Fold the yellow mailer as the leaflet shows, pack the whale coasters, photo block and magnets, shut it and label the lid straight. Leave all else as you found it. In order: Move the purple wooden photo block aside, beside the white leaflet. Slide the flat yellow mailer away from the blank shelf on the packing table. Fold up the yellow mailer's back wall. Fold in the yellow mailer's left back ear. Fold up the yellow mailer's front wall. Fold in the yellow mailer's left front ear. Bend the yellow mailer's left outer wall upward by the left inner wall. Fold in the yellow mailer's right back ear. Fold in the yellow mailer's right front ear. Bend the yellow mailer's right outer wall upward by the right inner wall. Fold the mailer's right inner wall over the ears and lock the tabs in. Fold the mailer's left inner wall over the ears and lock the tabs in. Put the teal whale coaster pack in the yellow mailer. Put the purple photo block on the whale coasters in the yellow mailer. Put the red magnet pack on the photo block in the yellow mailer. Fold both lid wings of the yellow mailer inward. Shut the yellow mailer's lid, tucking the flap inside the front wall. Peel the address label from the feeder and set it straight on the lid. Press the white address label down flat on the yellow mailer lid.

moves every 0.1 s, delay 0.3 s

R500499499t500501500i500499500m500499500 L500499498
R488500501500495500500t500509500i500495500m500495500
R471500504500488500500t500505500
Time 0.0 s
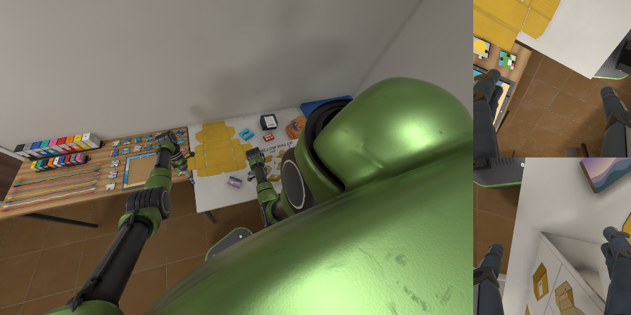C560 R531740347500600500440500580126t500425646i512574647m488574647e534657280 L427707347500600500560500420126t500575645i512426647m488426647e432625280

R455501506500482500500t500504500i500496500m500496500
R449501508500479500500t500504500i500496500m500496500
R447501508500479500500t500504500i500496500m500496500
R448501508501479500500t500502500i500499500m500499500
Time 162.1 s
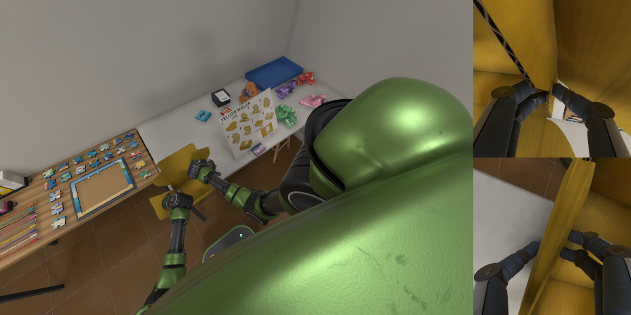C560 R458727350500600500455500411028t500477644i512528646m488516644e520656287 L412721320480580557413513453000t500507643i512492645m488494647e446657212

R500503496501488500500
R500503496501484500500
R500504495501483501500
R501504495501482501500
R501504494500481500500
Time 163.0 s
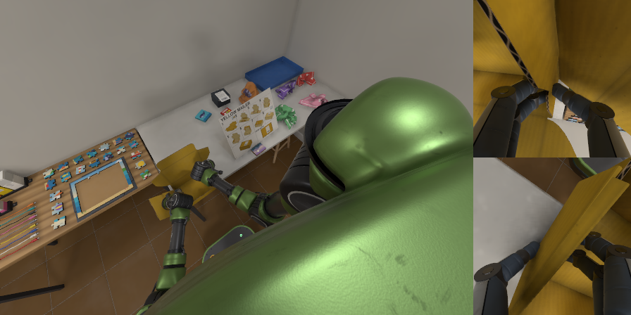C560 R458727350499600501476501403029t500476644i512531646m488513643e525657284 L412721320480580557413512453000t500507643i512492645m488494646e446657212

R503504495498479498500 L499504501499500500500
R503503495497479497500i500477495m500494498 Li500519492m500518492
R504502495496479497500
R504502495496478497500
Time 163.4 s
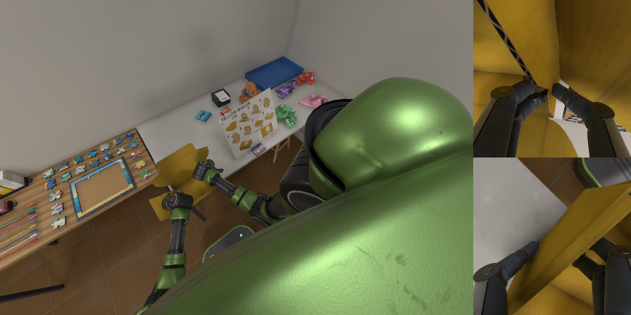C560 R458727350499600500490500400032t500475645i512535647m488513643e526657283 L412721320480580557413513453000t500506643i512491646m488494646e446657212

R504502494497481497500t500526491i500473494m500495497
Li500518492m500519491
hold
hold
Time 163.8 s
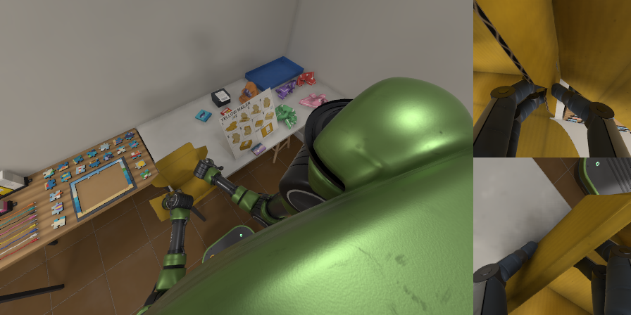C560 R459727350500600497502497400035t500472645i512537647m488512644e527657283 L413720320480580557413512452000t500506643i512491646m488494647e446657212

R505503493497482497500
R505503494496479497500
R505502494495477497500
R506503493495476496500
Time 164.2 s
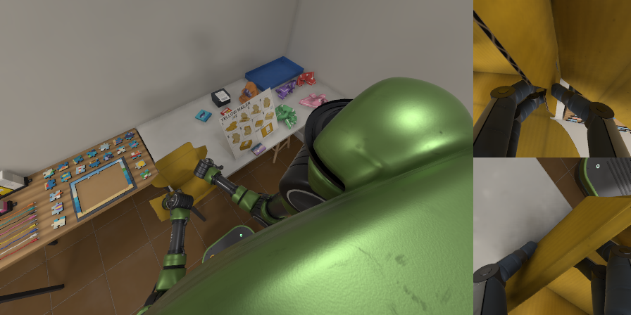C560 R459727350501600497504497400036t500472645i512538647m488512644e527657283 L413720320480580557413513452000t500506643i512491646m488494647e446657212

R506504492496478496500
hold
hold
hold
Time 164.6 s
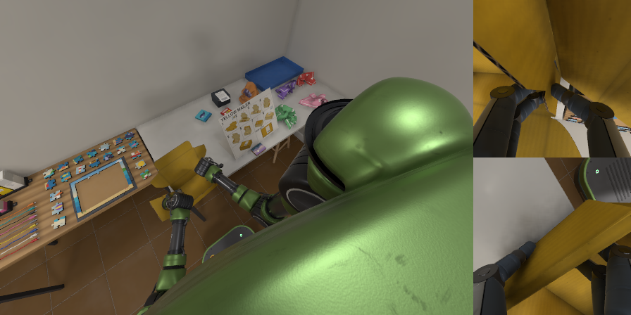C560 R459726351502600495512495401037t500470645i512538648m488510642e527657283 L413720320481580557413513453000t500505642i512490646m488494647e446657212

R505505491498491498500
R504505491499499498500
R503505491500505499500 L497506503
R501504493501508499500
R500503496502511499500
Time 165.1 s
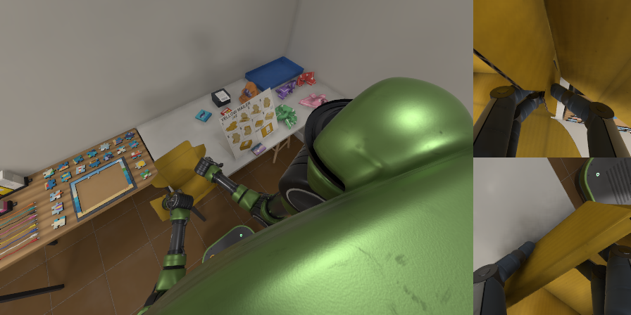C560 R459726351502600496512495401038t500469645i512538648m488510642e527657283 L413720320481580557413513453000t500505642i512490646m488494647e446657212

R499503497502514500500t500526491i500471493m500493498
R498503498502516500500t500524491i500473493m500491497
R497503498502518500500
R498503498502519500500t500522492i500480495m500490496
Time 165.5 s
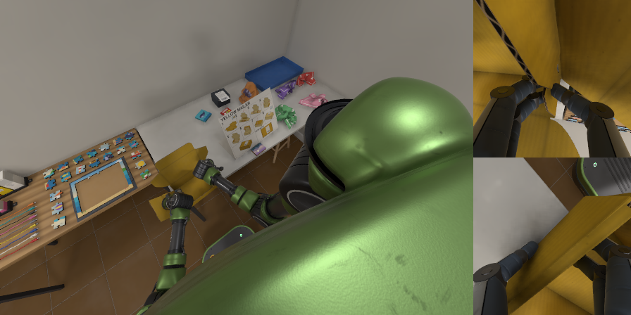C560 R459727349501600497495497400034t500474645i512537648m488513643e526657283 L412721320480580557413512453000t500505642i512490647m488494647e446657212

R498504498501518500500
R499503498501507501500i500485497m500490496
R500503497501493501500
R502503497501484501500t500519493i500488498m500489496
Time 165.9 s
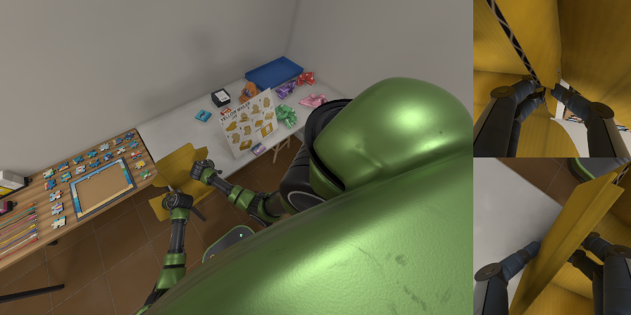C560 R458727349501600499472500404026t500477644i512528646m488512643e523656285 L412721320480580557413512453000t500505642i512490647m488494647e446657212

R502503496501480500500
R502503496500481500500
R502503496499482499500i500486497
R503503496499482499500
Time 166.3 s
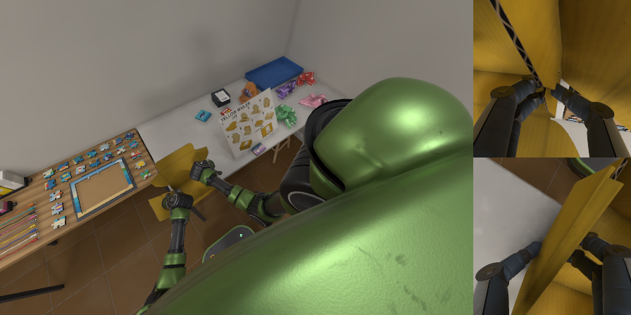C560 R458728349499600501472501404023t500478644i512527646m488511642e524657284 L412721320480580557413512453000t500505642i512490647m488494647e446657212

R503503496499482499500
R503502496498482498500t500519493i500482496m500493495
R503501496497483497500
R502501496496483497500
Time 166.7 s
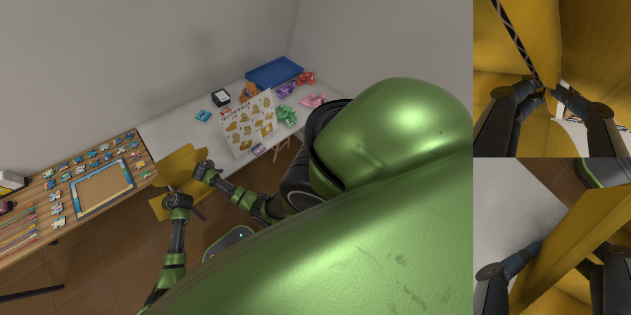C560 R458728349499600501489501401024t500478644i512530646m488509643e526657283 L412721320480580557413512452000t500505642i512490647m488494647e446657212

R502500496496484497500i500480495m500497498
hold
hold
Rm500499500
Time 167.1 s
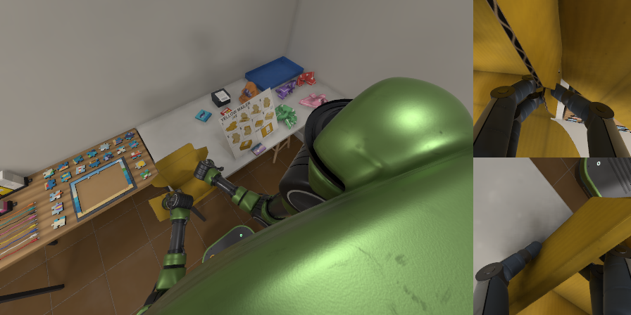C560 R459727350501600499501499400023t500478644i512531647m488506640e527657282 L412721320480580557413512452000t500505642i512490647m488494647e446657212

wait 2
R503502495498487498500
R503502495498484498500
R504502495498482498500
R504502495498481498500i500479494m500504502
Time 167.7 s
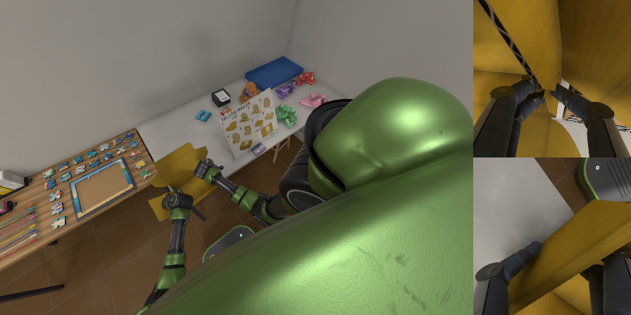C560 R459727350501600497504497400023t500478644i512532647m488506640e527657282 L413720320480580557413512452000t500505642i512490647m488494647e446657212

R504502495498480498500
R504502494498480498500
hold
R504503494498485498500
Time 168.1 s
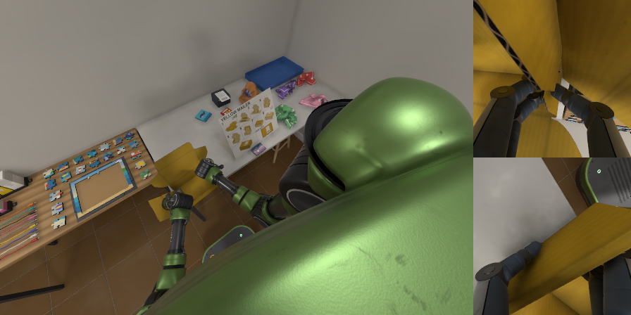C560 R459727350501600497512497401024t500478644i512532647m488505640e528657282 L413720320480580557413513452000t500505642i512490647m488494647e446657212

Li500520490m500518491
hold
R504503493
R504503493499488497500
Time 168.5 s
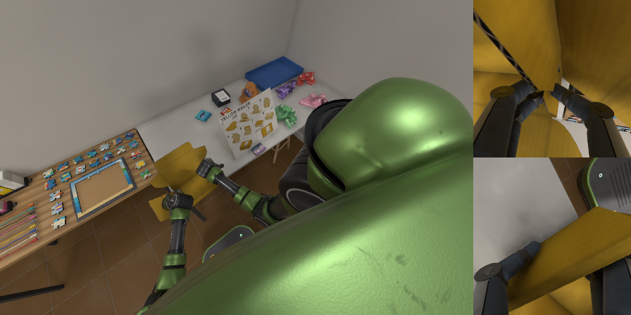C560 R459727350501600497518497402027t500476644i512532647m488509642e529657282 L413720320480580557413513452000t500505642i512489647m488494647e446657212

R504503493499494498500
R504502492499502499500
R504501492500508500500
R503500494500511501500
R502500496501514501500
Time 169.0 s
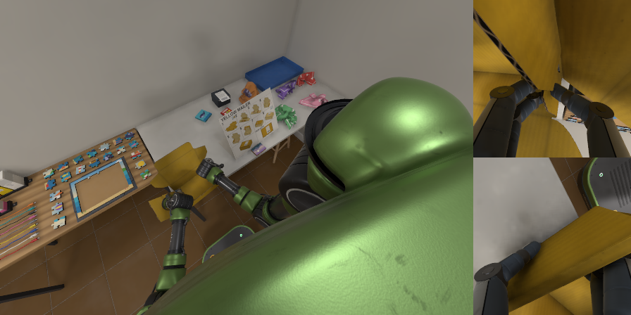C560 R459727350501600498516498401027t500477644i512532647m488509642e529657282 L413720320480580557413513452000t500505642i512489647m488494647e446657212

R501499498501516502500t500517494i500476494
R501499498502515503500t500517494i500474492m500497499
R501498498502514505500i500474492m500495498
R501499498503513507500t500515494i500476493m500494498
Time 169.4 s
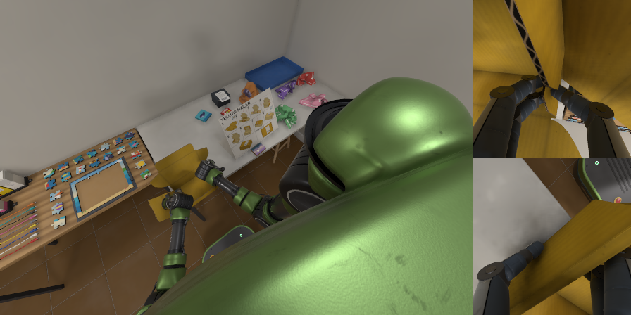C560 R460727349499600498497498400022t500481643i512532647m488509642e529657282 L412721320480580557413513452000t500505642i512489647m488494647e446657212

R501499498503513508500t500515494i500479494m500494498
R501499498503514508500i500481495m500493498
R501499498503514507500t500515494i500483495m500493497
R501499499503514507500t500515495m500492497
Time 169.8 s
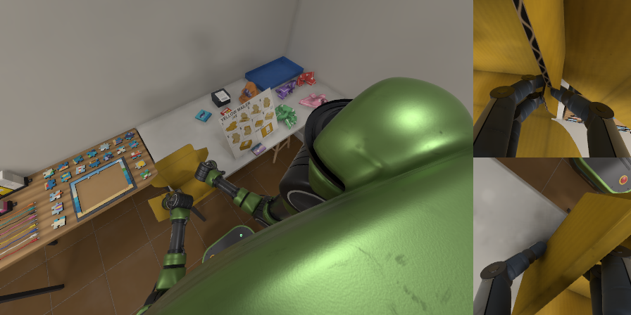C560 R460727348493600501477500403014t500485643i512525646m488508642e529657281 L412721320480580557413512452000t500505642i512489647m488494647e446657212

R501499499503514508500t500516494i500486496m500491496
R502500499505513510500m500489495
R502500498506512513500
R502500498508511515500t500516494i500488497m500486494
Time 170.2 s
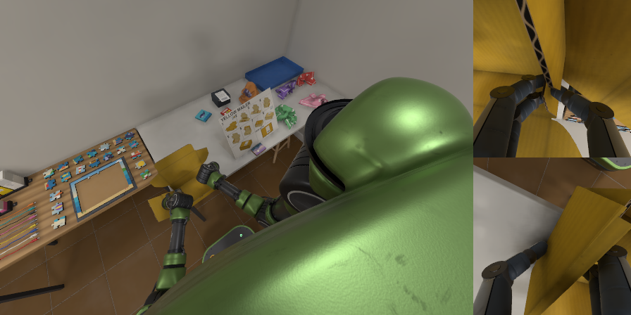C560 R460727348484599507460500408010t500487643i512520645m488508642e532657279 L412721320480580557413512452000t500505642i512489647m488494647e446657212

R502499498508511516500
R502499498509511516500i500490498m500484492
R502500498508510515500t500517493m500483491
R501500498506507510500m500481490
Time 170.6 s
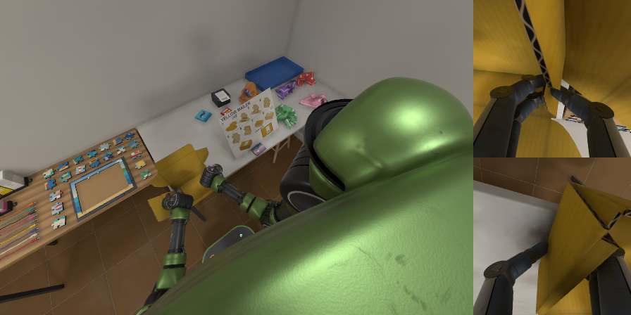C560 R461727348472594517446499416008t500488643i512517645m488509643e537657276 L412721320480580557413513452000t500505642i512490647m488494647e446657212

hold
Rt500518492i500493500m500480489
hold
hold
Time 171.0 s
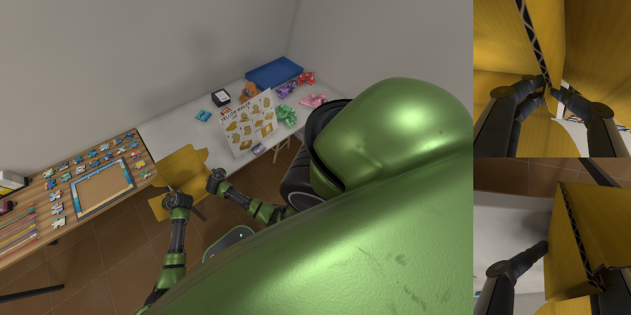C560 R461727348459586529437496423006t500488644i512514644m488509644e542657272 L412721320480580557413512452000t500505642i512490647m488494647e446657213

Rt500519491i500494499m500479488 L500502500t500487494i500516493m500514494
L500501500t500496498i500506498m500505498
Lt500501500i500499500m500499500
Ri500495500m500479487 L499501500t500502500i500498500m500498500
Lt500503500i500497500m500497500
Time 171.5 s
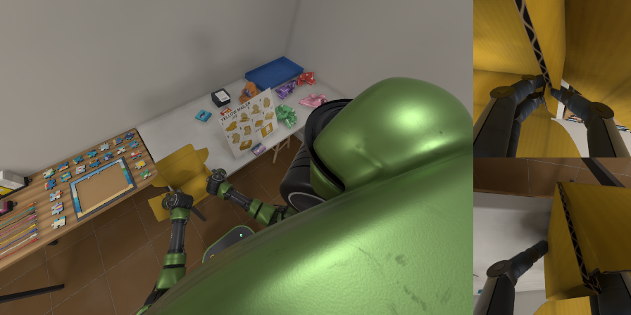C560 R461727348458586530436496423006t500488645i512513645m488509644e543657272 L412721320480580557413512452000t500505642i512490647m488494647e446657213

L500498499t500504500i500496499m500496499
R501500499 L503486496t500516502i500488499m500485499
Ri500496499m500478486 L507473492t500519503i500488500m500483500
L511464491499501499500t500515502i500490500m500486500
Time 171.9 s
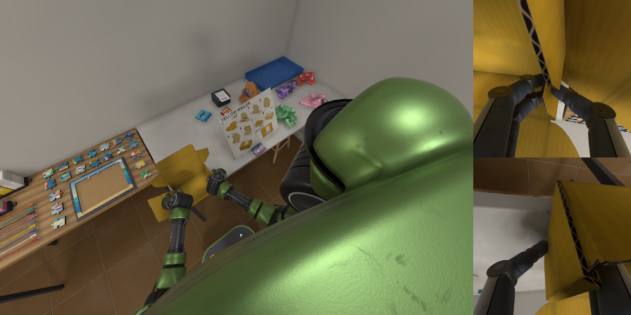C560 R461727348458586530436496423005t500488645i512513645m488508644e543657272 L412721320480580557413512452001t500508642i512487647m488491647e446657213

L514463494497502497500t500507501
L517473504494504492500i500498500
L520486513491507488500
L523494520489509485500
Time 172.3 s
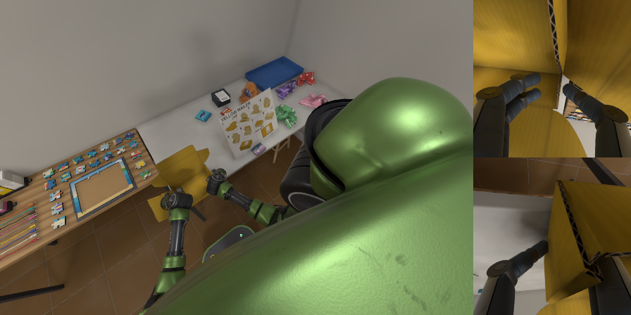C560 R461726348458586530436496423005t500489645i512513645m488508644e543657271 L414713318481580556413512453031t500525645i512476647m488477647e446657209

Ri500497500m500477485 L524497522489510485500
L524498522489510484500
L524499522488510484500t500501500
L524498522488510484500
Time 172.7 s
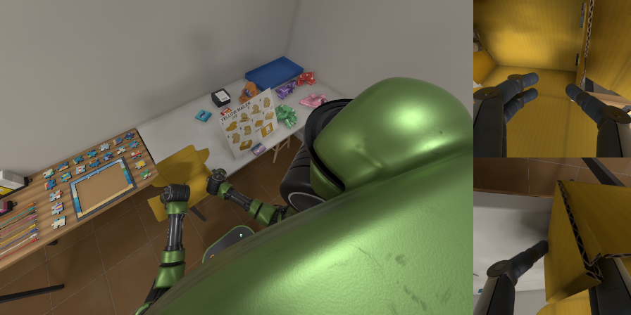C560 R461727348458586530436496423005t500489645i512513645m488508644e543657272 L421706322495587549411519458035t500526645i512474647m488474647e446657216

L524498523489510485500
Ri500498501 L526499524490509486500
L529501526491508487500
L531502528493506491500
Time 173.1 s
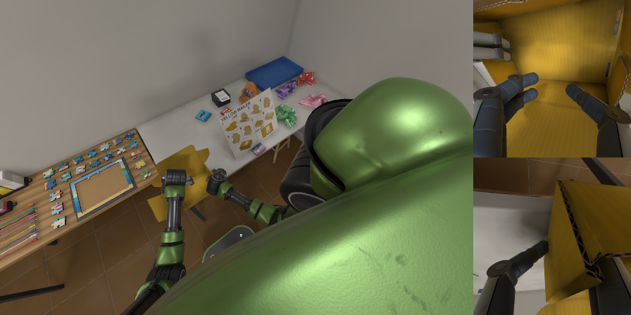C560 R461727348458586530436496423005t500489645i512513645m488508644e543657272 L431706329518592535412531465036t500527645i512474647m488474647e444655230

L531504528496503495500
L531505527
L529506525
L520504517
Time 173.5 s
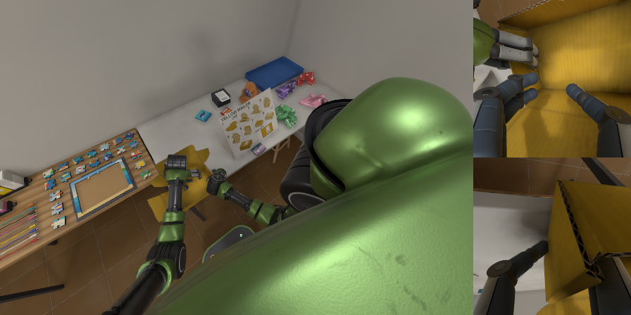C560 R461726347458586530436496423005t500489645i512513645m488508644e543657271 L441707339536591522414541470036t500527645i512474647m488474647e444651246

L510501508
hold
hold
hold
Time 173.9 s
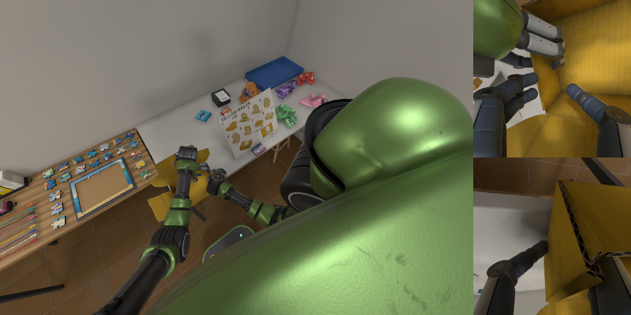C560 R461726347458586530436496423005t500489645i512513645m488508644e543657271 L451709348537591520414542470036t500527645i512474647m488474647e446646255

L499505499
R500501499 L499511499500501500500
L500514499
R500502499 L501513499
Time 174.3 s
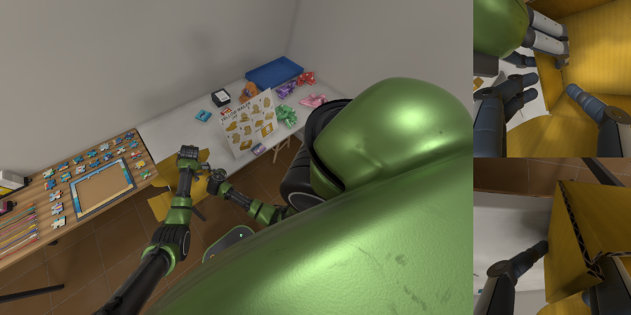C560 R461726347458586530436496423005t500489645i512513645m488508644e543657271 L452709348537591520414542470036t500527645i512474647m488474647e446646256

L501512499
L502515497
L503514496
L503513496
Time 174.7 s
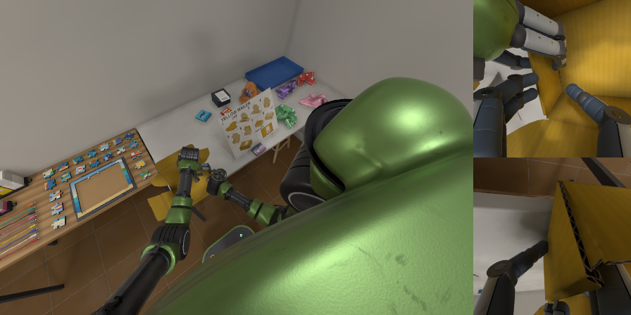C560 R461727347458586530436496423005t500488645i512513645m488508644e543657271 L451712349538590520414542471036t500527645i512474646m488474647e446646257

Li500503503
L503512496
Li500504504
Li500505504
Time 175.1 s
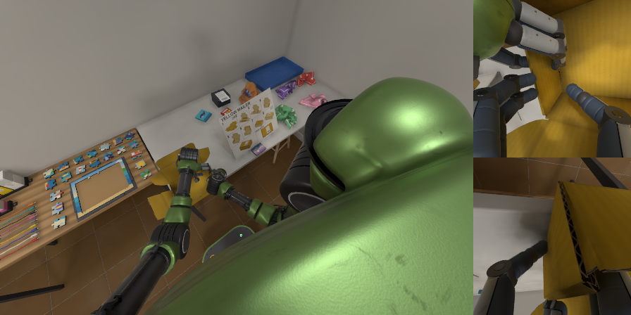C560 R461727348458586530436496423005t500488645i512513645m488507643e543657272 L451713350539590521415544471037t500527645i512471644m488474647e446645258

hold
L503511496i500507503
L502506495i500508503
L501500494i500509502
